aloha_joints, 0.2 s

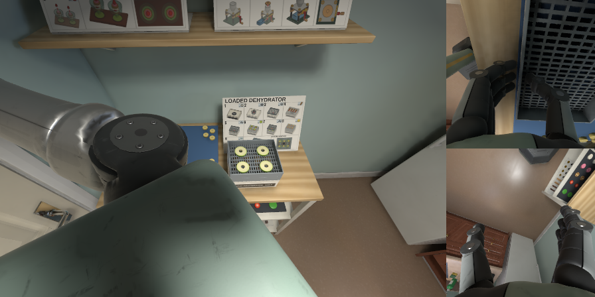R joints -36 139 49 109 -76 36 58, 489 -271 459, 0 0 -100, 0 100 0, 126, tips 0 -75 145, 23 74 147, 0 74 147, -23 74 147. L joints 77 131 -142 107 -27 -7 -63, -28 576 40, 0 0 -100, 51 86 0, 16, tips 0 17 145, 23 -16 146, 0 -16 146, -23 -16 147. Torso joints 923. Base. Head 58 52. Camera 92 65 783, 33 52 -79, 85 -53 0
[1.342, 2.279, -2.486, 1.866, -0.476, -0.115, -1.097, 0.12, 0.000, 0.017, 0.145, 0.023, -0.016, 0.146, 0.000, -0.016, 0.146, -0.023, -0.016, 0.147, -0.629, 2.428, 0.850, 1.902, -1.335, 0.620, 1.009, 1.00, 0.000, -0.075, 0.145, 0.023, 0.074, 0.147, 0.000, 0.074, 0.147, -0.023, 0.074, 0.147, 0.923, 0.000, 0.000, 0.000, 1.008, 0.910]

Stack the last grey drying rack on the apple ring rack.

[1.341, 2.280, -2.485, 1.868, -0.477, -0.116, -1.096, 0.11, 0.000, 0.016, 0.145, 0.023, -0.016, 0.147, 0.000, -0.015, 0.146, -0.023, -0.014, 0.147, -0.629, 2.428, 0.850, 1.902, -1.335, 0.620, 1.008, 1.00, 0.000, -0.075, 0.145, 0.023, 0.074, 0.147, 0.000, 0.074, 0.147, -0.023, 0.074, 0.147, 0.924, 0.000, 0.000, 0.000, 1.007, 0.910]
